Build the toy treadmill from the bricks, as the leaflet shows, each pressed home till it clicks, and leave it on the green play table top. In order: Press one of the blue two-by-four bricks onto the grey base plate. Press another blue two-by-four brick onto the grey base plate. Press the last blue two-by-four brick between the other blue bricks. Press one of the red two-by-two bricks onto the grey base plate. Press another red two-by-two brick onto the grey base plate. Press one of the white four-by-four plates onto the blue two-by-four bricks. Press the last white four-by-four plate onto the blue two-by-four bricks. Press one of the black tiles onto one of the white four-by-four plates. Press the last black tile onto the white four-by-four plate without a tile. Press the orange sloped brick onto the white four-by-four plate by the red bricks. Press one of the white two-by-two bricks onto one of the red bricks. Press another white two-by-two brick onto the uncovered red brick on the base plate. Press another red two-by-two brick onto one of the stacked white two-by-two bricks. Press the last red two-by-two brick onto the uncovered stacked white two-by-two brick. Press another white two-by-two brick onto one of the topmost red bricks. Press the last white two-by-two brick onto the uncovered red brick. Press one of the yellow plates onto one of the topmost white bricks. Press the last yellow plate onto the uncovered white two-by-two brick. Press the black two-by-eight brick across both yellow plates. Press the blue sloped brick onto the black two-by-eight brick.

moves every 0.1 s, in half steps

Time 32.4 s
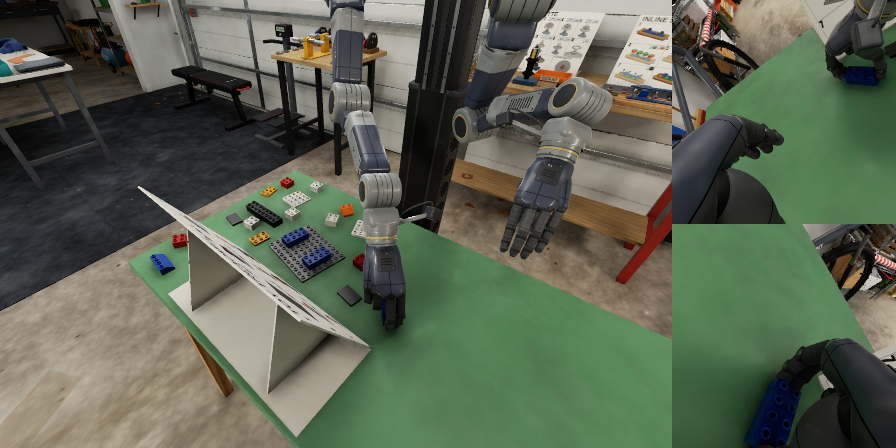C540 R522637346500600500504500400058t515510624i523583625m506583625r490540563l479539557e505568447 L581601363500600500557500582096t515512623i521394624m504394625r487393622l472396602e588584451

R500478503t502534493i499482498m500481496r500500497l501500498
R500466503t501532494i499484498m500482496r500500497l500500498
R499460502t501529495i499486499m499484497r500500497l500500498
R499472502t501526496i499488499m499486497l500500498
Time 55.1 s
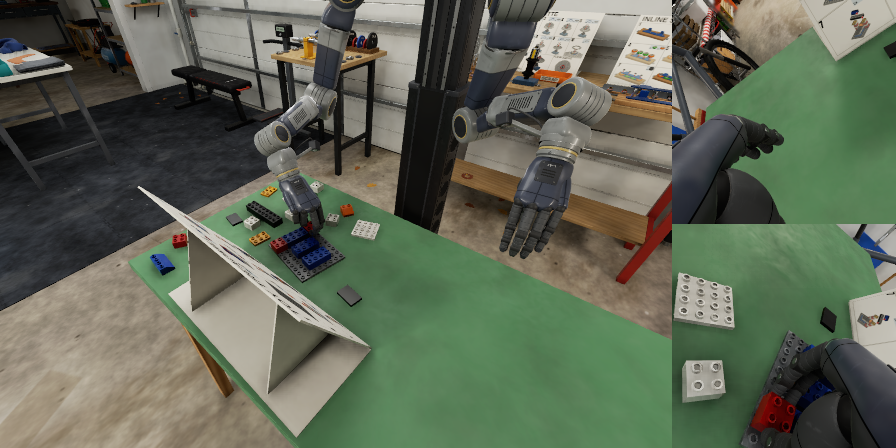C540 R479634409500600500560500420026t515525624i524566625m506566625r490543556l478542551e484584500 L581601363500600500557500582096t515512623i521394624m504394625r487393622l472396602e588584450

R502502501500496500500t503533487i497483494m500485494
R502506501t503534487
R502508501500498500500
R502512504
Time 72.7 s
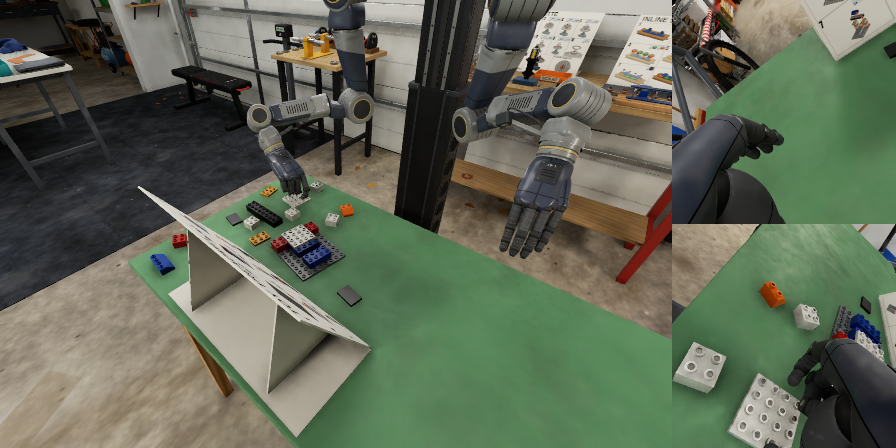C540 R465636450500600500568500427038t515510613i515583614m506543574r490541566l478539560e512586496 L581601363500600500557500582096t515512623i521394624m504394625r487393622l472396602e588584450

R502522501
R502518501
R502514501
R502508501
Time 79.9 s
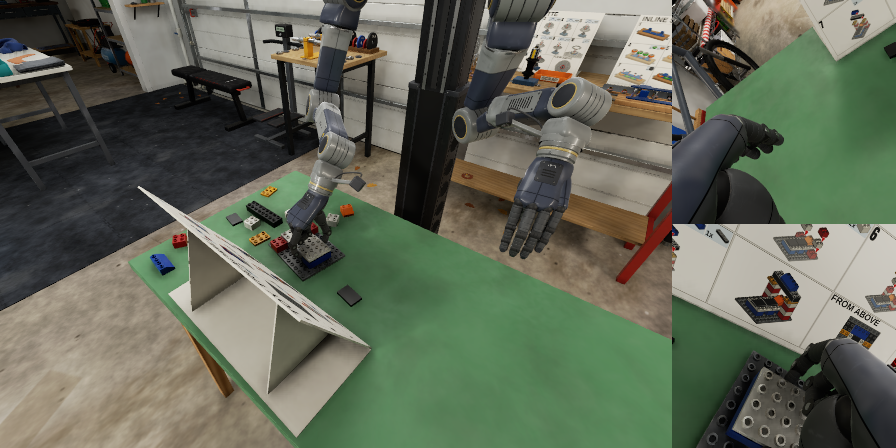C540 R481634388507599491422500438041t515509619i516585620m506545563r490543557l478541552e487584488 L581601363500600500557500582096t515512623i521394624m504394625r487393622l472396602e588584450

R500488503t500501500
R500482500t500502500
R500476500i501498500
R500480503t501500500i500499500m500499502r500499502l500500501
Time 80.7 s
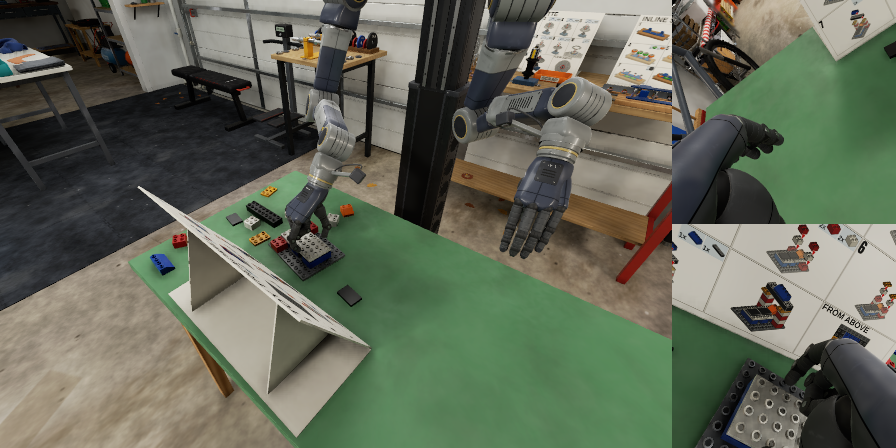C540 R481629388507599491422500437041t515508618i516585620m506544570r490541562l478540556e486584488 L581601363500600500557500582096t515512623i521394624m504394625r487393622l472396602e588584450

R503506500505500504500t500505493i500493488m500500504r500499504l501499504
R504516498514500511500t501512488i501488488
R504516498517498514500t501511490i501489492
R501506498t501508495i500498498
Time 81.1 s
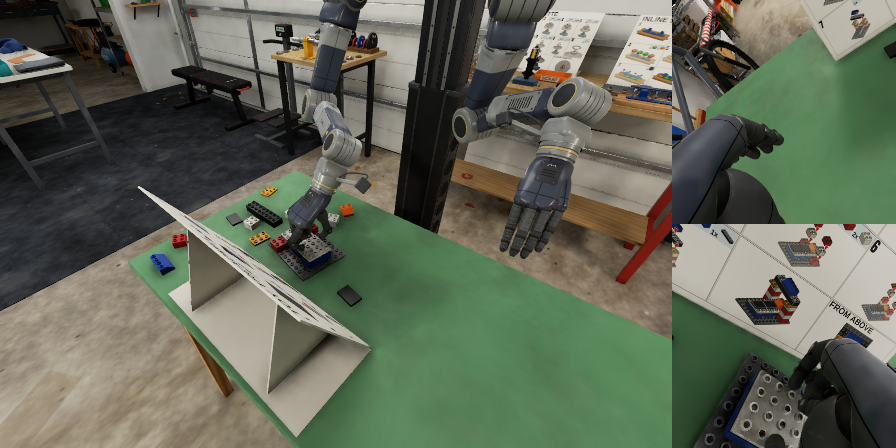C540 R481632388501600499422500437025t516518608i516574608m506544574r490540566l479539560e484583482 L581601363500600500557500582096t515512623i521394624m504394625r487393622l472396602e588584450

Rt500502499i500497500
Rt500500499i500497499
R500500503t500505498i501492497m500500498r500501498l500501498
R500506503t500500499i500498500m499500500r499500500l500501500
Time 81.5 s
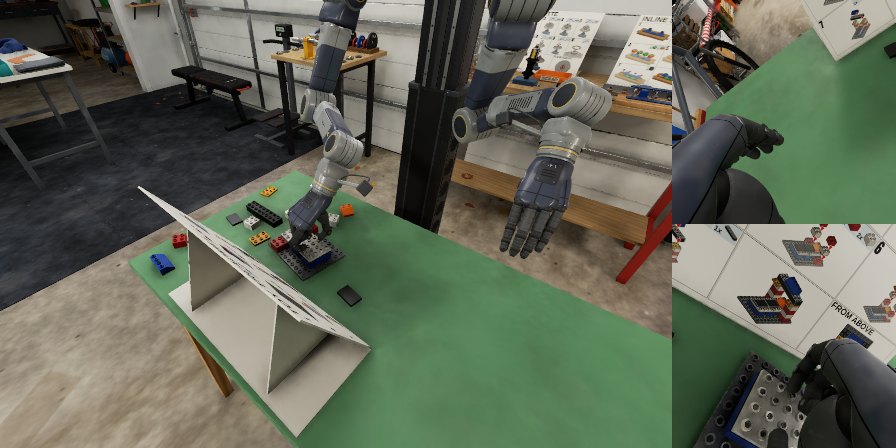C540 R481632388500600500422500437021t516521606i517571607m506544574r490540566l479539560e484582482 L581601363500600500557500582096t515512623i521394624m504394625r487393622l472396602e588584451

R502510501t501506499i501495499m500500498r500500499l500501499
R502510501t500499501i499504501m500500501r500500501l500500501
R500508503t500499501
R501510506
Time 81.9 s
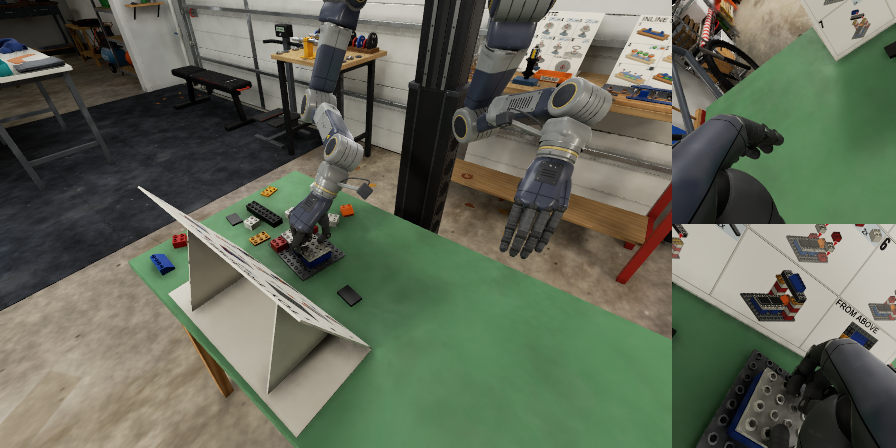C540 R481634387500600500422500437016t516524606i517568606m506544573r490540565l479539559e484582482 L581601363500600500557500582096t515512623i521394624m504394625r487393622l472396602e588584450

R499514507i499504502
R501518508t500498501
R501524508504502498500t501497502i499504503
R501528511
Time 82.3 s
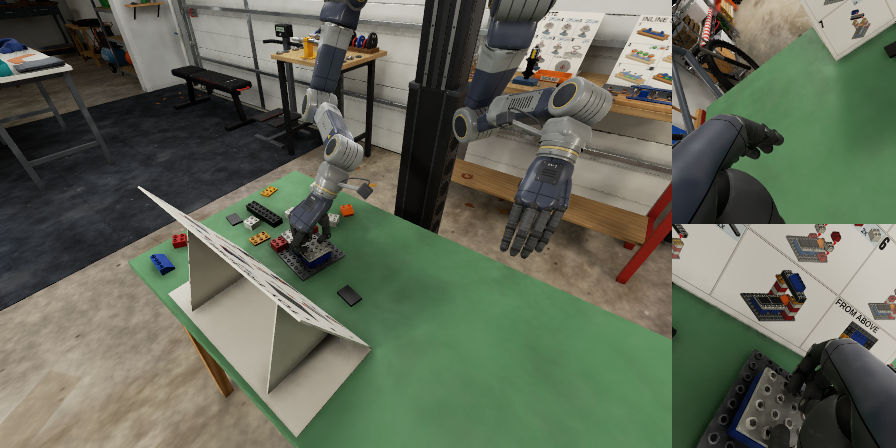C540 R481634387500600499422499437018t516524605i517570605m506544574r490540566l479539560e484582482 L581601363500600500557500582096t515512623i521394624m504394625r487393622l472396602e588584450

R501534511t501497503i499504504
R501538514505500497500t501496503i499505504
R502540517i499505505
R503544518i498506505
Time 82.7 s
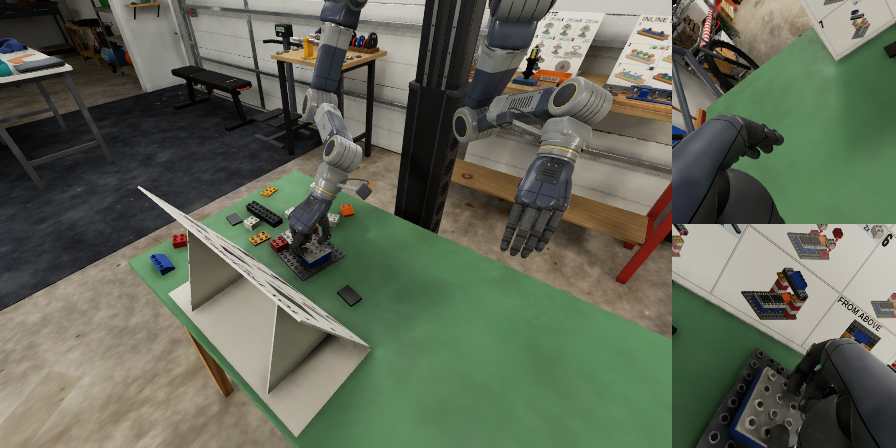C540 R481635388501600498423500436018t517524605i518570605m506544574r490540566l479539560e484583483 L581601363500600500557500582096t515512623i521394624m504394625r487393622l472396602e588584451

R503548518509502495500i498506506
R502548517513502490500t500495504
R500548516516502487500t500498503i499502504
R502548517520502485500t500501501i499500502m500500499r500500499l500500499e487492484
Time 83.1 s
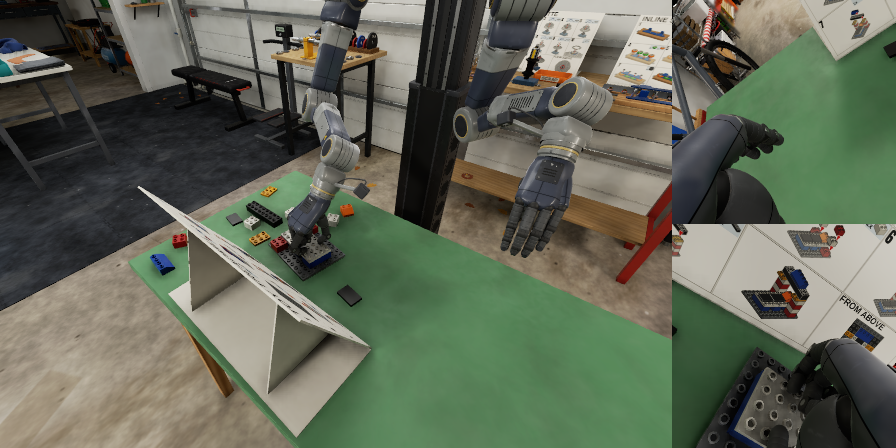C540 R481635387504600500423503436018t517523605i518569604m506544574r490540566l479539560e484582482 L581601364500600500557500582096t515512623i521394624m504394625r487393622l472396602e588584451

R503548518514502493500t500505500i500498502m500500497r500500497l500500497
R506546521502502507500l501500497
R509544520496502515500m500500497r500500497
R508544519493500515500t500501503i499500505m500500497r500500497l501501498
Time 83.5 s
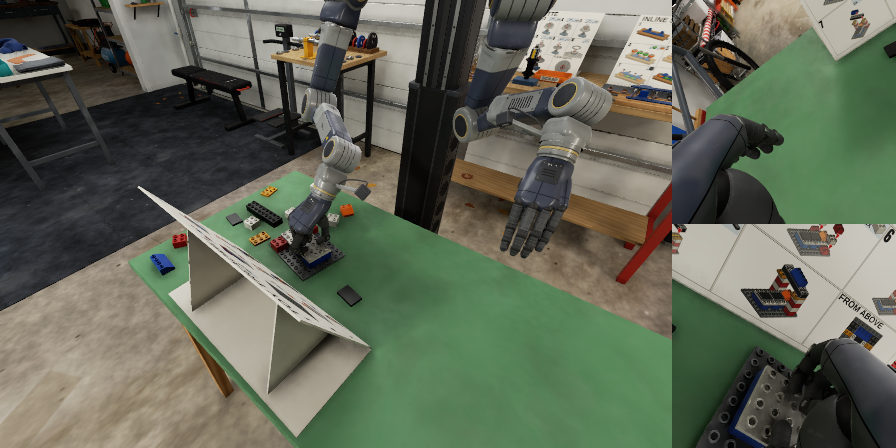C540 R481635388500600498422499437013t517527602i518568603m506544571r490540563l479539557e484583483 L581601364500600500557500582096t515512623i521394624m504394625r487393622l472396602e588583451

R504536514499500507500t500498504i499501504m500500497l500500498
R501524506509502495500i499501503m500500497r500501497l500500498
R494506498512502492500t499490507i499504502m500500506r500500505l500499505
R495492496t499489507i499506503m500500506
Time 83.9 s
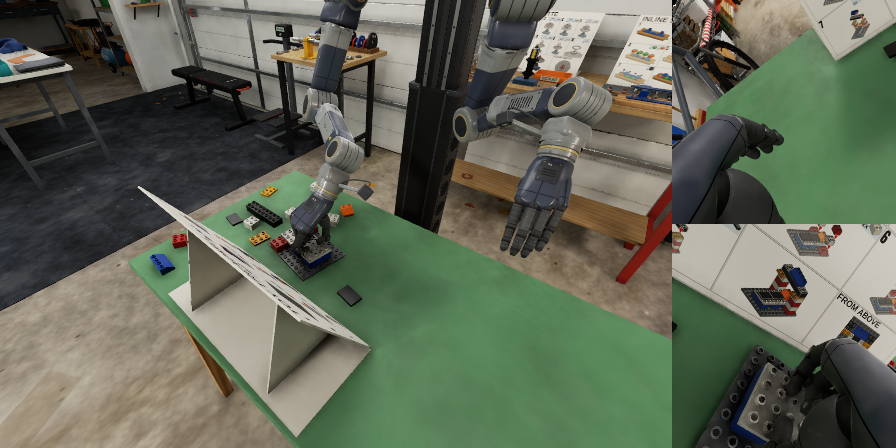C540 R481635388500600498422498437010t518530601i518567605m506544568r490541560l479540555e484583483 L581601364500600500557500582096t515512623i521394624m504394625r487393622l472396602e588584451

R498474496502500501500t498489506i498507503m500500505l500500504
R500454500t499491505i499506503
R502456504t500499500i500501500
R502478504t500503498i500498499
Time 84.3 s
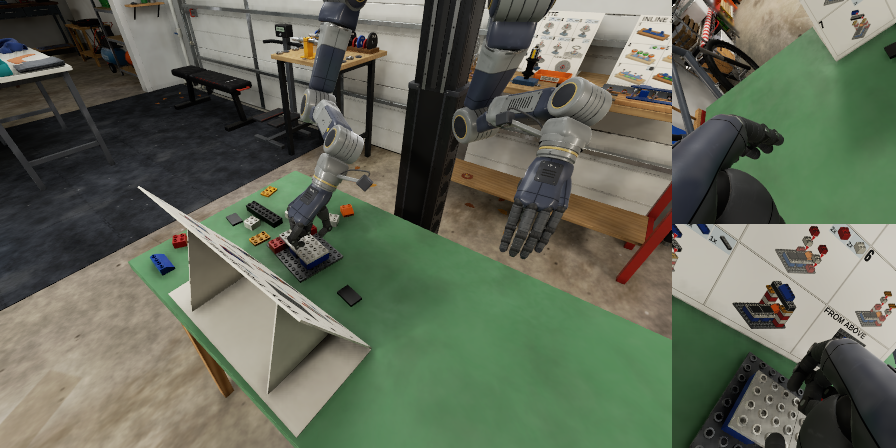C540 R481629387500600499422500437026t516518609i516574609m506544574r490540566l479539560e484582482 L581601363500600500557500582096t515512623i521394624m504394625r487393622l472396602e588584450

Rt500504498
hold
hold
hold
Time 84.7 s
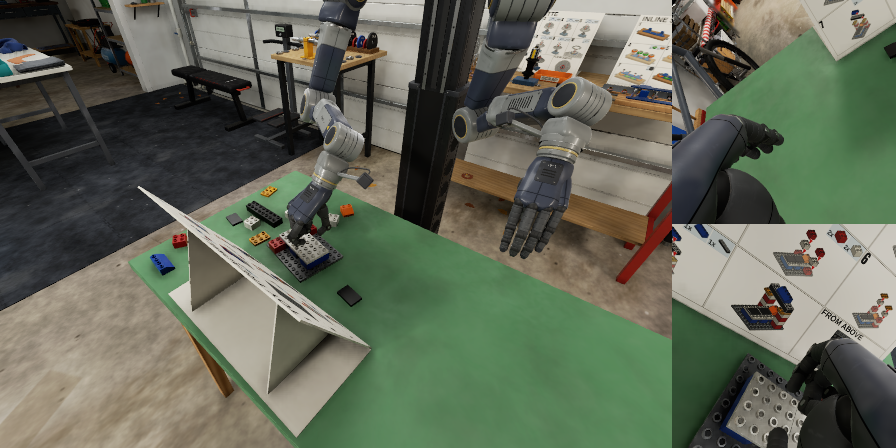C540 R481627388500600500422500437021t516522607i517572608m506544574r490540566l479539560e483582482 L581601363500600500557500582096t515512623i521394624m504394625r487393622l472396602e588584451

R514504483t500495500i500506500
R528508463t499494500i499506500
R541512443
R551514431t500498500e497464409
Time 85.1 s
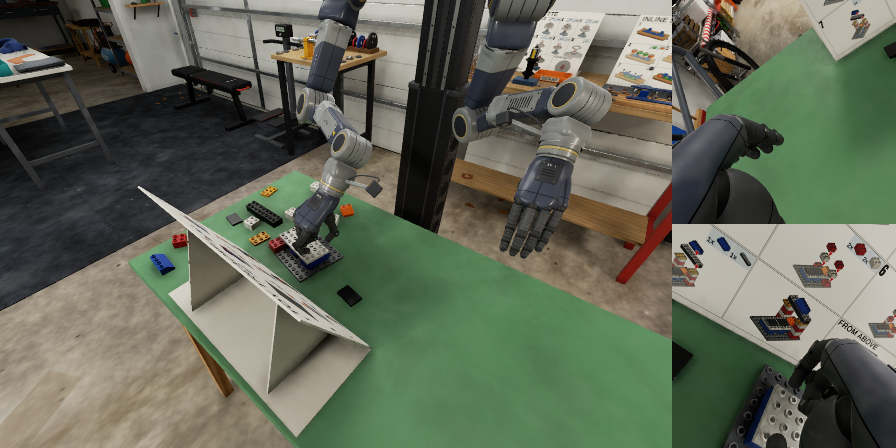C540 R486629380500600500422500437029t516516607i516577608m506544574r490540566l479539560e482579472 L581601363500600500557500582096t515512623i521394624m504394625r487393622l472396602e588584451

R557514425
R555512426
R548512436
R540512448
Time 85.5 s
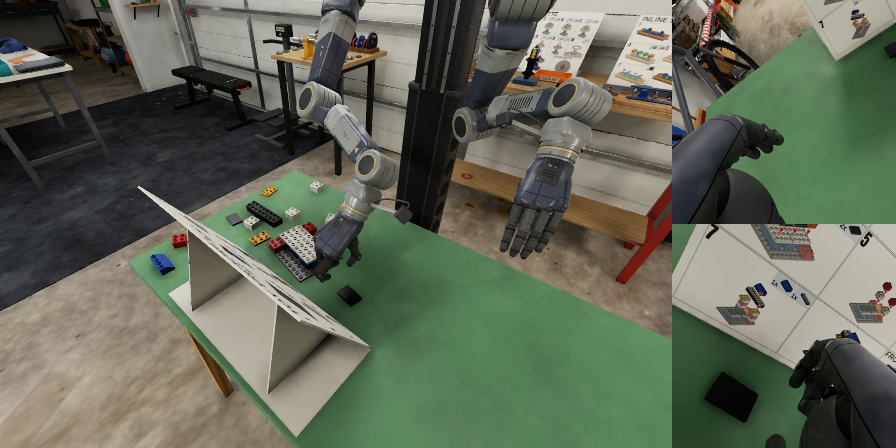C540 R498633364500600500422500437029t516516607i516578608m506544574r490540566l479539560e487570453 L581601363500600500557500582096t515512623i521394624m504394625r487393622l472396602e588583451

R529514464
R517514476
R509508489501500498500
hold
